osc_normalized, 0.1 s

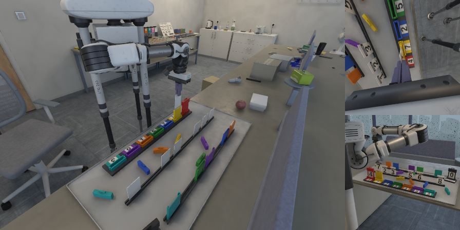R 486 218 187, -1 0 -100, -91 -41 1, 1. Base. Camera 1147 -172 567, -73 39 -56, 46 89 2

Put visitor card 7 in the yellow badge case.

[0.003, -0.001, -0.010, 0.000, 0.000, 0.000, 1.00, 0.000, 0.000, 0.000]
